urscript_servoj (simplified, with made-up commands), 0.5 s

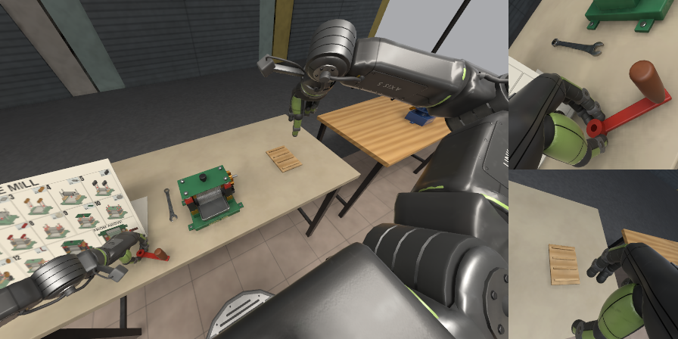R joints 129 72 -103 125 -104 99 -98, 412 -338 1157, 1 0 -100, 82 -57 1, 58, tips 15 10 124, 24 83 125, 6 83 125, -10 41 66, -21 39 59. L joints 73 61 -110 112 -141 30 -135, 431 213 816, 0 -1 -100, -83 55 0, 15, tips 14 -31 124, 24 -59 125, 6 -62 125, -10 -40 62, -21 -40 55. Torso joints 454. Base. Head -28 47. Camera 93 -38 1423, 60 -32 -73, -47 -88 0
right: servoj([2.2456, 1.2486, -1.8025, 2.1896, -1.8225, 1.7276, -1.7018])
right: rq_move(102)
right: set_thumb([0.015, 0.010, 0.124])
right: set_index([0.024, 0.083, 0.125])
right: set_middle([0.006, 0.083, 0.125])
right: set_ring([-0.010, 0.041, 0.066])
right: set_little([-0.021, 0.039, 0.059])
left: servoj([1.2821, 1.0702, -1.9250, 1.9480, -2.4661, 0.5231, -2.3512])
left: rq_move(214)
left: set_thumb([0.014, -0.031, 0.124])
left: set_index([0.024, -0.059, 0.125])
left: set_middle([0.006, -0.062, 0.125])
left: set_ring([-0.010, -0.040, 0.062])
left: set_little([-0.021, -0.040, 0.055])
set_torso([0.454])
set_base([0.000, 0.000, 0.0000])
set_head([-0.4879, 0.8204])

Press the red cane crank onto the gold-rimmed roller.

right: rq_move(103)
right: set_thumb([0.015, 0.011, 0.124])
right: set_index([0.024, 0.084, 0.126])
right: set_middle([0.006, 0.084, 0.125])
left: servoj([1.3499, 1.1004, -1.9307, 1.9988, -2.3869, 0.5598, -2.3984])
left: rq_move(254)
left: set_thumb([0.017, -0.047, 0.119])
left: set_index([0.022, -0.051, 0.123])
left: set_middle([0.006, -0.054, 0.122])
left: set_ring([-0.009, -0.041, 0.057])
left: set_little([-0.021, -0.040, 0.052])
